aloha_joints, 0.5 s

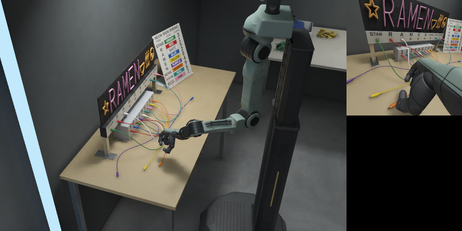R joints -38 -8 113 -42 -82 103, 509 154 943, 43 23 -88, 53 -85 4, 16, tips 22 32 129, 23 81 130, 8 53 89, -14 49 79. Torso joints 774. Base. Camera 229 1709 2305, 11 -80 -59, -99 -14 0
[-0.662, -0.140, 1.968, -0.733, -1.436, 1.791, 0.13, 0.022, 0.032, 0.129, 0.023, 0.081, 0.130, 0.008, 0.053, 0.089, -0.014, 0.049, 0.079, 0.774, 0.000, 0.000, 0.000]

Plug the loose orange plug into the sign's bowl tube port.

[-0.652, -0.189, 1.833, -0.722, -1.214, 1.826, 0.14, 0.022, 0.031, 0.129, 0.023, 0.081, 0.130, 0.008, 0.053, 0.089, -0.014, 0.049, 0.079, 0.774, 0.000, 0.000, 0.000]
